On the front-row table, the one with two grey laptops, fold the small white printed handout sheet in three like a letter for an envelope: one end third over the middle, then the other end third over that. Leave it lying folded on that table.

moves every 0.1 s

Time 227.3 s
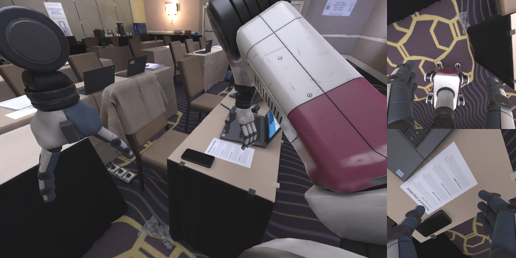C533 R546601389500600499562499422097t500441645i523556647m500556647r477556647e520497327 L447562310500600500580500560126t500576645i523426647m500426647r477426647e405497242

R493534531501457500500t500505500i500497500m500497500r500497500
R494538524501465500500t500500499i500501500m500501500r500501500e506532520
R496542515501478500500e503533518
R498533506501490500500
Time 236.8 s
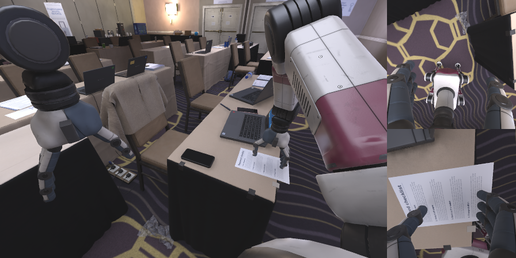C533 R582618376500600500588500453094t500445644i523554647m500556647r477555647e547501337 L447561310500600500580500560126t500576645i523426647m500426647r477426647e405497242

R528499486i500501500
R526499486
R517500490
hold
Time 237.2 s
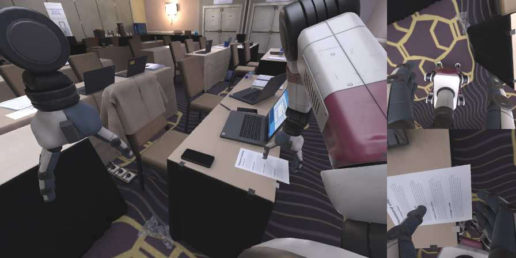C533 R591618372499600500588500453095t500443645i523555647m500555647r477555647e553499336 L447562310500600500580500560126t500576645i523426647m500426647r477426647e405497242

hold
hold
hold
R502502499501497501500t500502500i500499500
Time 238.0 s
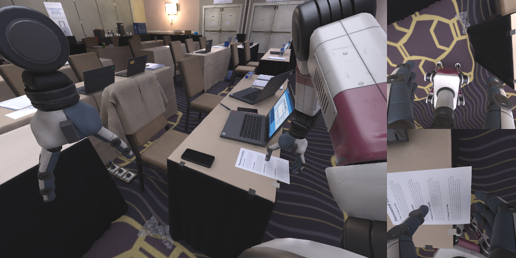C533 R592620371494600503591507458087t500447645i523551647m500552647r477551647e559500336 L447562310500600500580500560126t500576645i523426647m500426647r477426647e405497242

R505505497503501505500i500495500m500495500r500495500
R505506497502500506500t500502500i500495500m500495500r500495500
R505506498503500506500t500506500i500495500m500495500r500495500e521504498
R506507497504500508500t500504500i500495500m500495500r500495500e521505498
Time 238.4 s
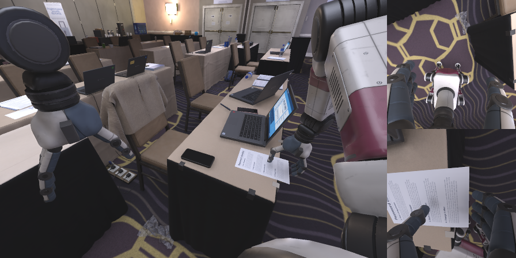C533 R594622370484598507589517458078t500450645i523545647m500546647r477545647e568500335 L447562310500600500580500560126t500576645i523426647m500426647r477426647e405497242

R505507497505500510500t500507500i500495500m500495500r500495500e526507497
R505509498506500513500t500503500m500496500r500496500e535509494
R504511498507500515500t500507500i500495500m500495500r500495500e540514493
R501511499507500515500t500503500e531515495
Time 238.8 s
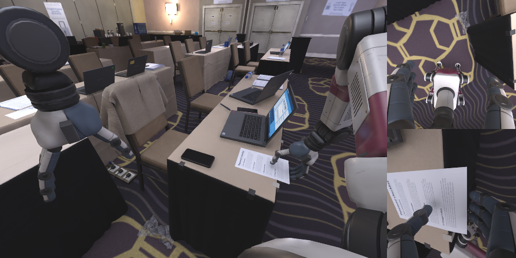C533 R596626369466593516584538461068t500455645i523540647m500540647r477540647e581504333 L447562310500600500580500560126t500576645i523426647m500426647r477426647e405497242

R499508500506500513500t500507500i500495500m500495500r500495500e521515498
R499505501504500509500t500504500m500496500e511511500
R498502501503500505500t500504500i500495500m500495500r500495500e505507501
R498501501t500505500m500496500r500496500
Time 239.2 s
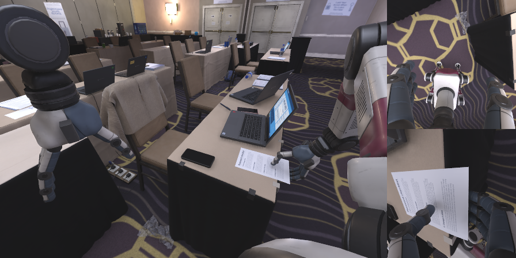C533 R595628370455587521579549464059t500460645i523535647m500536647r477535647e587509333 L447561310500600500580500560126t500576645i523426647m500426647r477426647e405497242

R497499501t500505500i500495500m500495500r500495500
R497498501499500498500t500505500i500496500m500495500r500496500
R497497501498500495500t500505500i500495500m500495500r500495500
R496496502496500491500t500505500i500495500m500495500r500495500
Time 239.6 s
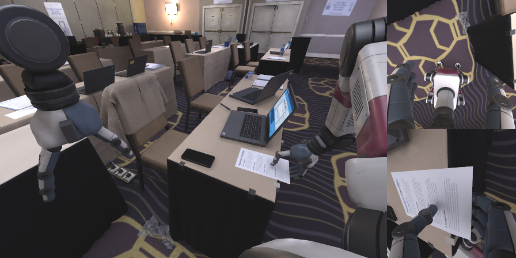C533 R594627370458589520580546463049t500464645i523531647m500531647r477531647e584508333 L447561310500600500580500560126t500576645i523426647m500426647r477426647e405497242

R496494502494500488500t500506500i500495500m500496500r500495500
R496493502492500485500t500506500m500497500r500497500
R496493502492500484500t500504499
R495494503492500484500t500507498i500496499m500496499r500496499
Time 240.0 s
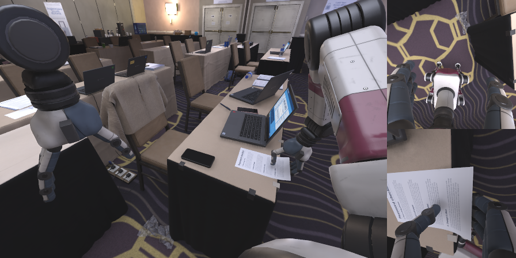C533 R593624371480597510588522459039t500470645i523527647m500527647r477527647e567504337 L447561310500600500580500560126t500576645i523426647m500426647r477426647e405497242

R494494502493500485500t500502500i500499500m500499500r500499500
R496496502496500490500t500505499i500498499m500498499r500498499
Rt500501500i500499500m500499500r500499500
Ri500500501m500499500r500500501
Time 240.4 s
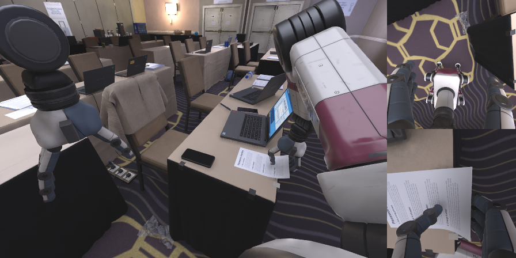C533 R592623371491600505590510458033t500474644i523524646m500525646r477525646e553505339 L447561310500600500580500560126t500576645i523426647m500426647r477426647e405497242

Rt500499501i500501501m500500501r500500501
hold
R499501500499500498500t500498500i500502499m500502500r500502499
R498502501497500495500t500498500i500501500r500502500
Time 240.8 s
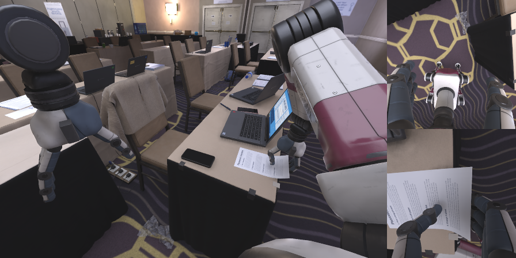C533 R592623371492600504590509458035t500473645i523526647m500525647r477525647e552505339 L447561310500600500580500560126t500576645i523426647m500426647r477426647e405497242

R497503501495500491500i500501500
R496504502494500486500
R496504501494500487500t500502500i500499500m500499500r500499500
R497503501496500491500t500505499i500497499m500497499r500497499
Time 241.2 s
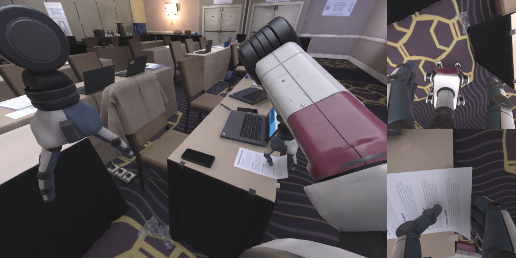C533 R590624372510599496590490458035t500473644i523526647m500526646r477527647e538512341 L447561310500600500580500560126t500576645i523426647m500426647r477426647e406497242

R498504501t500508498i500495499m500495499r500495499
R498505501498500497500t500508498r500495499
R498504501498500497500m500497500
R498504501498500496500i500497500m500497500r500497500
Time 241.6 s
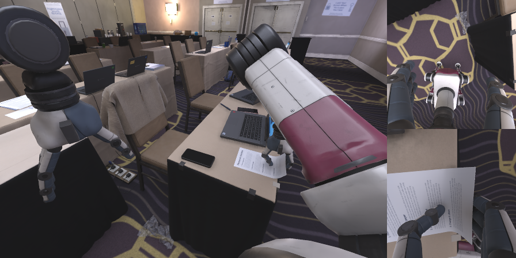C533 R589624373514599494590485458025t500480642i523522646m500522646r477522646e533514341 L447562310500600500580500560126t500576645i523426647m500426647r477426647e406497242

R498503501497500494500t500504500
R497502501495500490500i500497500m500497500r500498500
R496502502493500486500t500503501r500498500
R495503503492500484500t500503501i500498500m500497500r500497500
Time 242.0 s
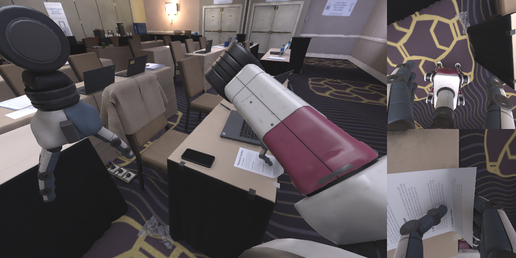C533 R587624373528595487586469460018t500484642i523519646m500519646r477520646e522522340 L447561310500600500580500560126t500576645i523426647m500426647r477426647e406497242

R495503502492500483500i500498500
R495503502492501482500t500502501i500497500m500497500r500497500
R495503502492501482500t500501501i500497500m500497500r500497500
R495503502491500482500t500501501i500497500m500497500
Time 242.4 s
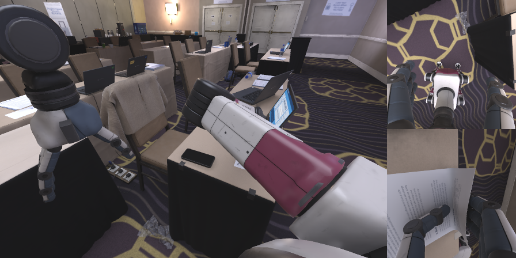C533 R585624374548585478577447464010t500489641i523517646m500516646r477517646e508538336 L447561310500600500580500560126t500576645i523426647m500426647r477426647e406497242

R497503502493500486500t500500501i500497499m500497499r500497499
Rt500500501i500497499m500497499r500497499
R500501500499500498500t500500501i500497499r500497499
Rm500498500
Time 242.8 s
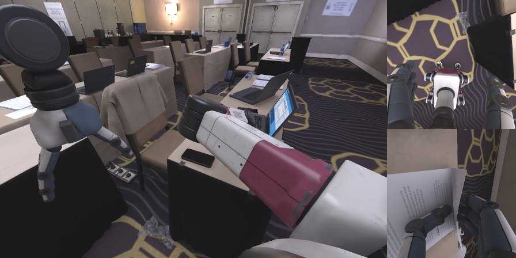C533 R584624375558577473569436468005t500491641i523514645m500513645r477514645e505546334 L447561310500600500580500560126t500576645i523426647m500426647r477426647e405497242

Ri500498500r500498500
Rt500500501i500498500m500498500r500498500
hold
Ri500498500r500498500
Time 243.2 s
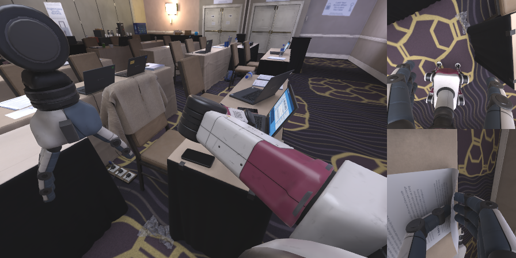C533 R584625375558577473569436468002t500492641i523512645m500511645r477512645e505546334 L447561310500600500580500560126t500576645i523426647m500426647r477426647e405497242

R501500500500500501500m500499500
R504500499503500506500t500498501i500500501r500499500
R506499497506500512500t500493502i500504501m500504501r500504501
R507498496507500515500t500489503i500506501m500506501r500506501
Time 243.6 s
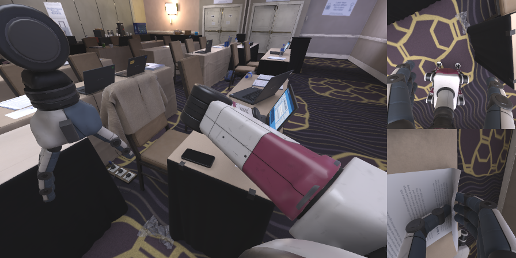C533 R586624374549584477576446464005t500490642i523513646m500512645r477512646e507541336 L447561310500600500580500560126t500576645i523426647m500426647r477426647e405497242

R507499496507500516500m500506502
R507501496507500516500t500487503i500506501m500506501r500506501
R508502496508500517500t500487503
R508503496508500517500t500483503i500506500m500506500r500506500
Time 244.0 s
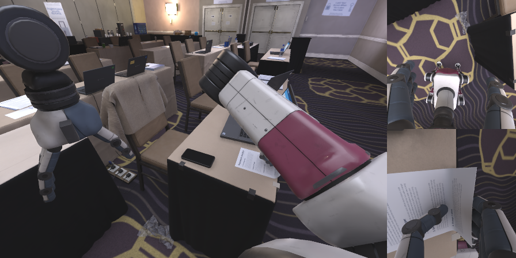C533 R588624373531594486585466460016t500485643i523518647m500518646r477518646e519525340 L447561310500600500580500560126t500576645i523426647m500426647r477426647e406497242

R508504496508500517500t500483503i500504500m500504500r500504500e548465506
R506502497508500518500t500483503e553466503
R503500499508500519500t500483503i500503500m500503500r500503500e557467499
R502499500508500517500t500485502
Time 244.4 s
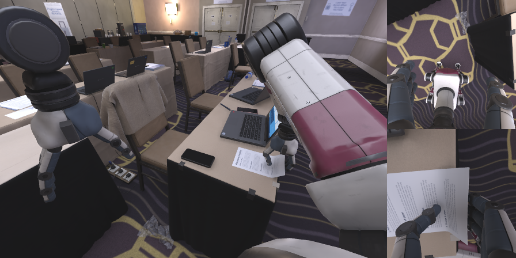C533 R589624372502600499591498458037t500469646i523523647m500523647r477523646e540510341 L447562310500600500580500560126t500576645i523426647m500426647r477426647e405497242

R501497500507500515500t500492501i500504500m500504500r500504500
R500497499505500510500t500503499
R499498500502500505500t500504499i500505500m500505500r500505500
R497500502501500502500
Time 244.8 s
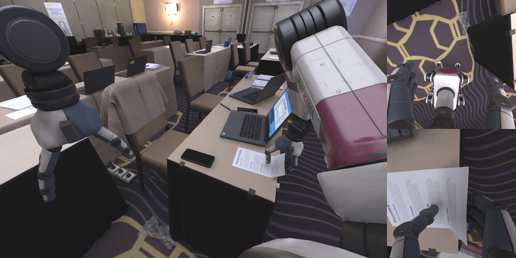C533 R589623372489599505590512458042t500467645i523527647m500527647r477527647e553505339 L447561310500600500580500560126t500576645i523426647m500426647r477426647e405497242

R497500502t500500499i500506500m500506500r500506500
R497499501500500500500t500499500i500504500m500504500r500504500
R497499501t500498500i500504500m500504500r500504500
R497500502t500496500i500504500m500504500r500504500
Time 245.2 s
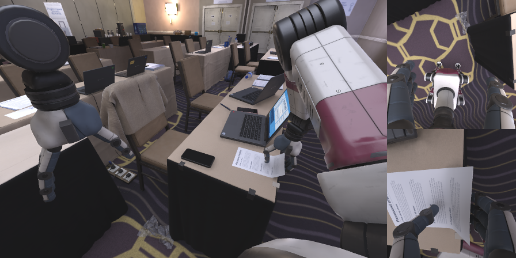C533 R588623373489599505590512458047t500467645i523531647m500531647r477531647e553504339 L447561310500600500580500560126t500576645i523426647m500426647r477426647e405497242

R497500502499500499500
R497500501t500495500i500505500m500505500r500505500
R497500501500500499500t500497500i500503500m500503500r500503500
R497501501500500499500t500494500i500505500m500505500r500505500
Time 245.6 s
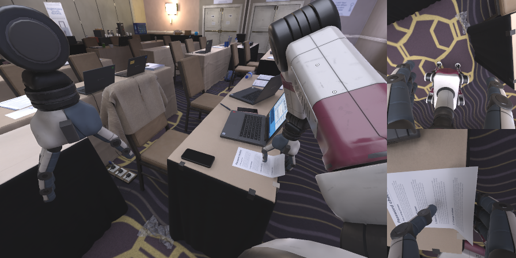C533 R586623374490599505590511458056t500463645i523536647m500536647r477536647e551505339 L447561310500600500580500560126t500576645i523426647m500426647r477426647e405497242

R497500501499500499500t500497500i500503500m500503500r500503500
R497500502499500499500t500494500i500506500m500506500r500506500
R497500502t500497500i500503500m500503500r500503500
R497500501500500499500t500493500i500506500m500506500r500506500
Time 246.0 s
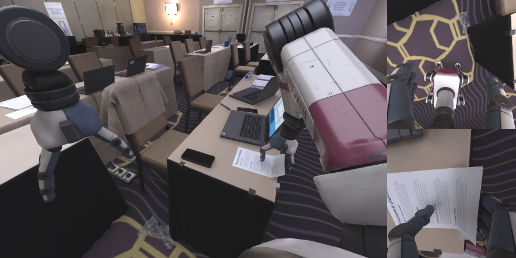C533 R585623374492600504590509458065t500458645i523541647m500541647r477541647e549505339 L447561310500600500580500560126t500576645i523426647m500426647r477426647e405497242

R497500501t500497500i500503500m500503500r500503500
R497500501500500499500t500493500i500506500m500506500r500506500
R497501502499500499500t500497500i500503500m500503500r500503500
R497501502t500493500i500507500m500507500r500507500
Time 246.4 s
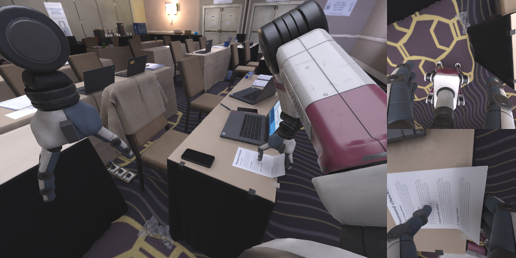C533 R584623375493600503590508458075t500453645i523546647m500546647r477546647e546506339 L447561310500600500580500560126t500576645i523426647m500426647r477426647e405497242

R497500501t500497500i500503500m500503500r500503500
R497500501t500493500i500507500m500507500r500507500
R497500501500500499500t500497500i500502500m500502500r500502500
R497500502t500493500i500506500m500506500r500506500
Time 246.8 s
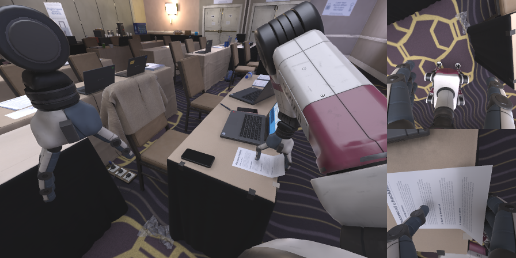C533 R583623375494600503590507458086t500448645i523551647m500551647r477551647e545506340 L447561310500600500580500560126t500576645i523426647m500426647r477426647e405497242

hold
R499500501m500504500r500504500
R499500500
hold
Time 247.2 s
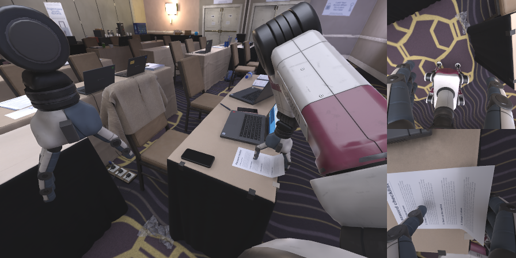C533 R582623376494600503590507458094t500444645i523555647m500555647r477555647e544506340 L447561310500600500580500560126t500576645i523426647m500426647r477426647e405497242

hold
hold
R496500501t500497500i500503500m500503500r500503500
R491501503499501499500
R490501504499501498500t500495500i500505500m500505500r500505500
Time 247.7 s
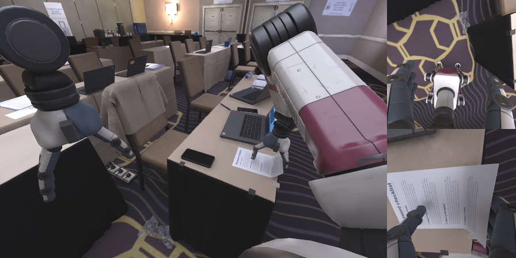C533 R580623376495600502590505457098t500441645i523557647m500557647r477557647e542507340 L447561310500600500580500560126t500576645i523426647m500426647r477426647e405497242

R491501504499500497500m500503500r500503500
R493503504497500494500t500495500i500505500m500505500r500505500
R493505503496500492500t500499500i500501500m500501500r500501500
R494505503497500493500
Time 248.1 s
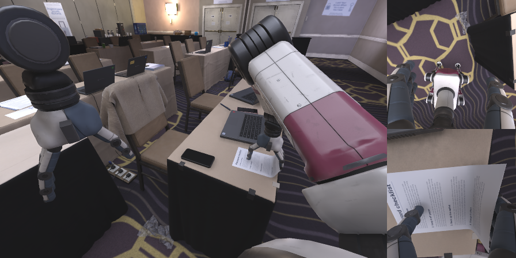C533 R577624378504600498590496457105t500438645i523561647m500561647r477561647e533511340 L447562310500600500580500560126t500576645i523426647m500426647r477426647e406497242

R495501502498500496500t500503500i500497500m500497500r500497500
R496502502498500497500t500504500i500501500m500501500r500501500
R496502502498500496500t500507500i500499500m500499500r500499500
R496502502498500496500t500509501i500497501m500497501r500497501
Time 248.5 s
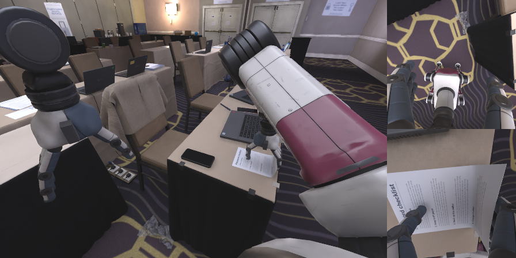C533 R575624379508600497590492457099t500444645i523560647m500560647r477560647e528513339 L447562310500600500580500560126t500576645i523426647m500426647r477426647e405497242

R497502502498500496500
R497502501498500495500t500506501
R497503501497500495500i500498500m500498500r500498500
R497503502497500495500
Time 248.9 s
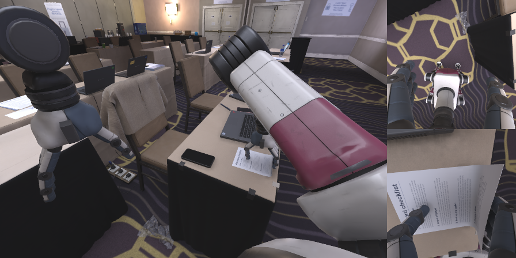C533 R574623379512599495590487458090t500449645i523557648m500557648r477557648e524515339 L447562310500600500580500560126t500576645i523426647m500426647r477426647e405497243

R497503501497500495500t500503501m500498500r500498500
R497503501497500495500t500503501i500498500m500498500r500498500
R497504501497500495500m500498500r500498500
R498504501t500502500i500498500m500498500r500497500
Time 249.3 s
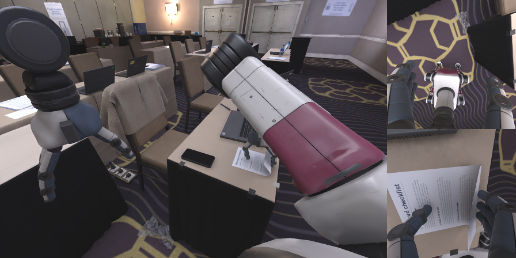C533 R572622380517598492589482458084t500454646i523555648m500555648r477555648e519518338 L447562310500600500580500560126t500576645i523426647m500426647r477426647e405497243

Ri500498500m500498500
Rt500501500i500497500m500498500r500497500
Rt500501500m500497500
Rt500502500i500497500r500497500
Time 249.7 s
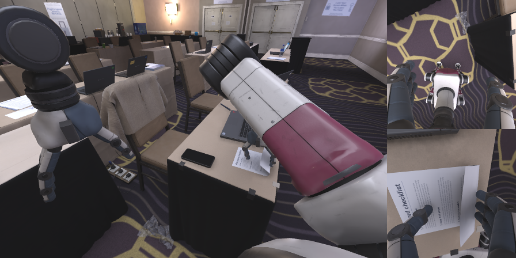C533 R572622380517598492589481458080t500455645i523552648m500552648r477552648e519518338 L447562310500600500580500560126t500576645i523426647m500426647r477426647e405497242

Rm500497500
Rt500502500i500497499r500497499
Rt500503500m500497499
Rt500504500i500497499m500497499r500497499
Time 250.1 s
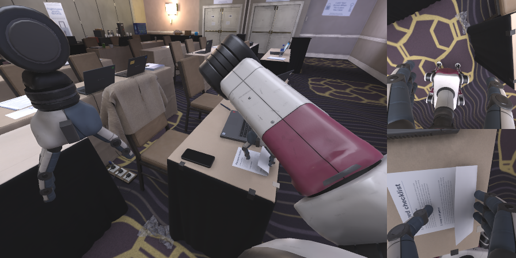C533 R572622380517598492589481458076t500456645i523549647m500549647r477549647e518518338 L447562310500600500580500560126t500576645i523426647m500426647r477426647e405497242

Rt500505500i500497500m500496499r500497500
R501504499t500506500i500496500m500496500r500496500
R500504500499500498500t500507500i500495500m500495500r500495500
R500504500t500508500i500495500m500495500r500495500
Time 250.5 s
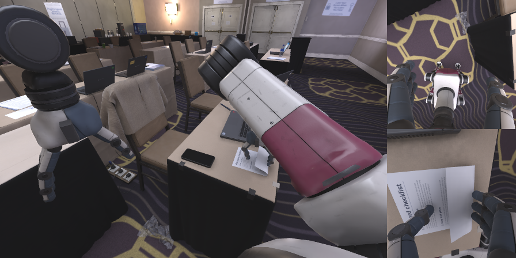C533 R571623381518598492589481458069t500459645i523545647m500545647r477544647e518519338 L447561310500600500580500560126t500576645i523426647m500426647r477426647e405497242

R499504500t500508500i500495500m500495500r500495500
R499504500499501498500t500509500i500495500m500495500r500495500
R499504500499501499500i500495500m500495500r500495500
R500505500500500501500t500509499i500495500m500495500r500495500
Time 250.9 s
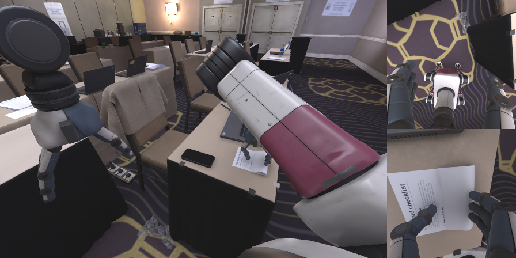C533 R570623381518598492589481458058t500464645i523539647m500539647r477539647e517519337 L447562310500600500580500560126t500576645i523426647m500426647r477426647e406497242

R501506500501500504500t500508499i500495500m500495500r500495500
R502506499502500505500t500508499i500495499m500495499r500495499
R501506499503500506500i500495499m500495499r500495499
R500506500503500505500t500508499i500495499m500495499r500495499
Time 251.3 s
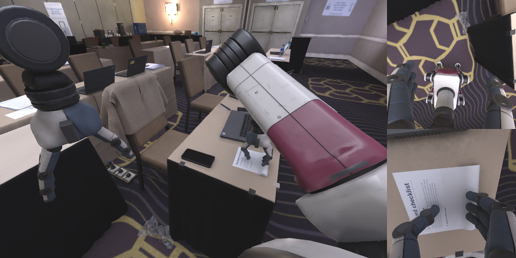C533 R570624381510599496590489457048t500469644i523534646m500534646r477534646e522516338 L447561310500600500580500560126t500576645i523426647m500426647r477426647e405497242

R500505500501500503500t500508499i500496500m500496500r500496500
R500504500500500501500i500496500m500496500r500496500
R499503500t500507499i500497500r500497500
R498503501499500499500t500506500i500497500m500497500r500497500
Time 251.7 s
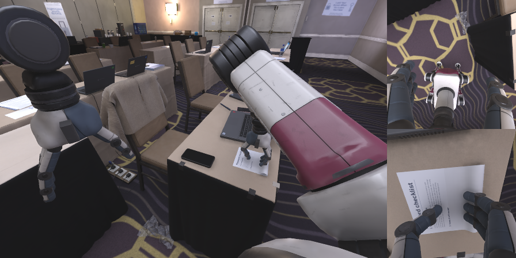C533 R568624382507600497590492457038t500475643i523530646m500530646r477529646e524515339 L447561310500600500580500560126t500576645i523426647m500426647r477426647e405497242

R498503501499500498500t500506500i500497500m500497500r500497500
R498502501499500498500t500505500i500497500m500497500r500497500
R500503500499500498500t500505500i500497500m500497500r500497500
Rt500503500i500497500m500497500r500497500
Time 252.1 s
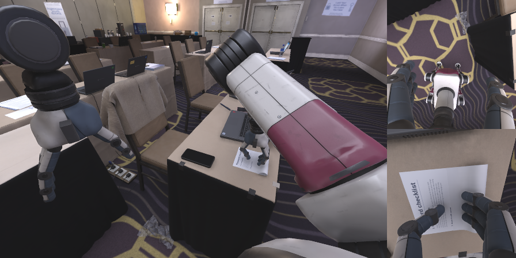C533 R567624382509600496590490458031t500478643i523527646m500527646r477526646e521516338 L447561310500600500580500560126t500576645i523426647m500426647r477426647e405497242

Rt500501501i500498500m500499500r500498500
Rt500499501
Rr500500501
R502503499t500498501i500501500r500501500
R503503498500500500500t500496502i500501501m500501501r500501501
R505503498500500501500t500489502i500506501m500506501r500506501
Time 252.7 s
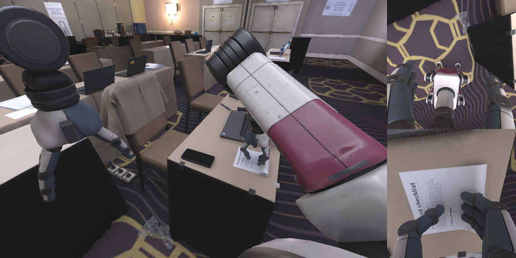C533 R568624382509600497590491458032t500477644i523526646m500526646r477526646e522516338 L447562310500600500580500560126t500576645i523426647m500426647r477426647e405497242

R505503498t500493502i500502501m500501501r500502501
R505503498t500486501i500508500m500508500r500508500
R504504498500501500500t500491501i500501500m500501500r500501500
R504504498t500483501i500508500m500508500r500508500
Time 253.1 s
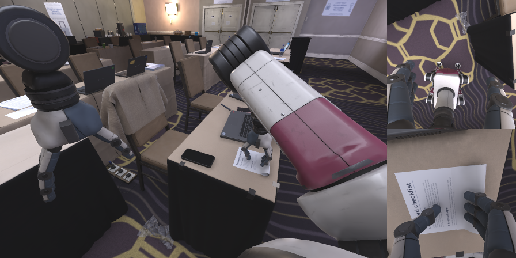C533 R570624381507600497590492457044t500470644i523531647m500531647r477531647e523515339 L447561310500600500580500560126t500576645i523426647m500426647r477426647e405497242

R503504499500500501500t500488501i500501500m500501500r500501500
R503504499t500480501i500508500m500508500r500508500
R502504499t500485501i500501500m500501500r500501500
R502503499500500500500t500478500i500508500m500508500r500508500
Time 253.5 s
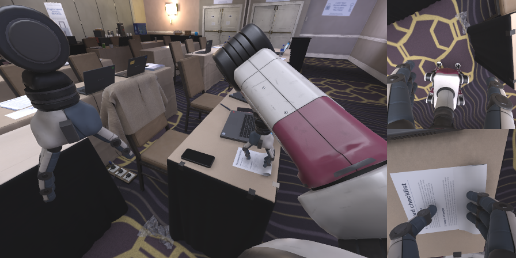C533 R571624381506600497590493457056t500462644i523536647m500536647r477536647e525514339 L447561310500600500580500560126t500576645i523426647m500426647r477426647e405497243

R502504499t500483501i500502500m500501500r500502500
R502504499t500478499i500508500m500508500r500508500
R502504499t500481499
Rt500483499
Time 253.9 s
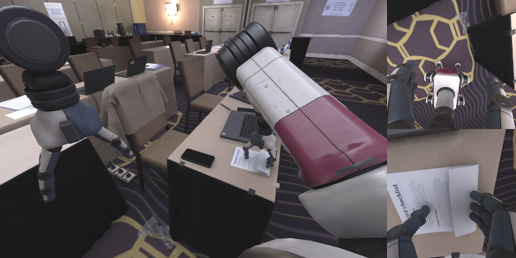C533 R572624380506600498590494457077t500448644i523543647m500543647r477543647e527514339 L447561310500600500580500560126t500576645i523426647m500426647r477426647e405497242

R500504500t500490500i500500499m500499500r500500499
R497502501498500496500t500505501i500498500m500498500
R495500503495500490500t500510501i500497500m500496500r500497500
R493500503494500488500t500506500i500499500m500499499r500499500
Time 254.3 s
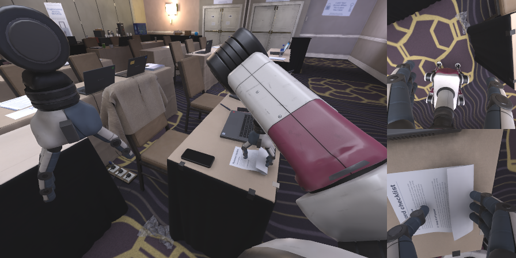C533 R571623381513599494590486458074t500449645i523541647m500541647r477541646e522516339 L447561310500600500580500560126t500576645i523426647m500426647r477426647e405497243

R494502503494500489500t500508500i500497500m500497499r500497500
R496504502495500491500t500510500i500495500m500496500r500495500
R496505501496500492500t500510500i500494500m500495500r500494500
R496505501496500492500t500510501i500494500m500494500r500494500
